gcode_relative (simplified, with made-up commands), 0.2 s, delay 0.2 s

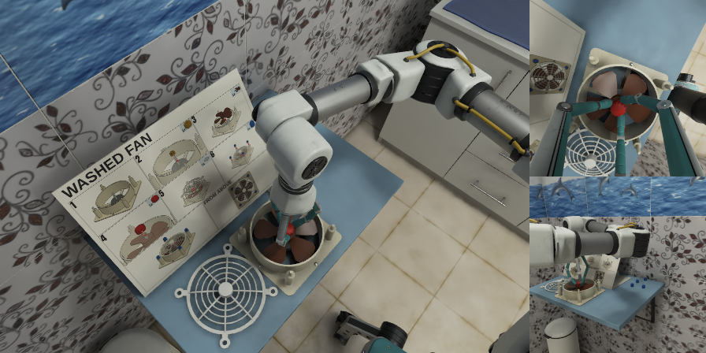R 483 -43 59, 0 0 -100, -95 32 0, 24, tips 0 -18 198, 18 1 198, -12 14 198. Base. Camera 347 270 829, 28 -44 -85, -83 -56 2

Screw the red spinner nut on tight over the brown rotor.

G91 G1 X0.0 Y-1.1 Z0.1 A0.0 B0.1 C-4.6 S7.4
M100 (thumb) 1.0 1.0 -1.0
M100 (index) -0.1 0.4 -0.9
M100 (middle) -1.4 -2.1 -0.9
